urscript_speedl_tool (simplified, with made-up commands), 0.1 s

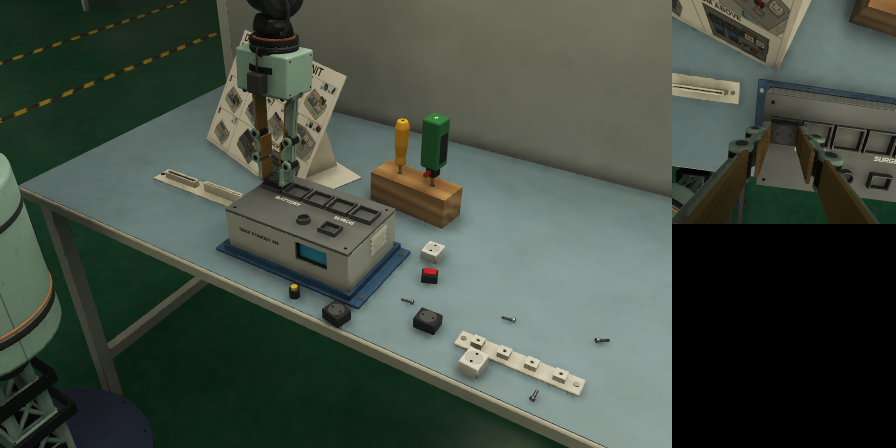R -134 615 1099, -6 99 -9, 83 0 -55, 38. Base. Camera 759, -1 56 83, 100 2 0

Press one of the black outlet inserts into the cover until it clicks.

speedl(in_tool([0.004, 0.000, 0.040, 0.00, 0.00, 0.00]), a=5)
rq_move(213)
set_base([0.000, 0.000, 0.00])
